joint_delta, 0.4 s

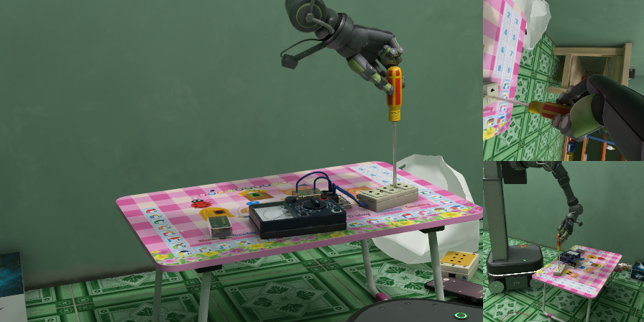R joints 96 45 12 75 97 71 -77, 274 -466 513, -68 4 -74, -5 -100 0, 19, tips 17 35 112, 27 69 114, 7 70 114, -12 47 55, -26 42 54. Torso joints 566. Camera -175 918 766, 47 -85 -26, -88 -47 -5

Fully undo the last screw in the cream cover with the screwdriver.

R510503495511497502503485t506533482i497482496m499482493r500500500l500500500
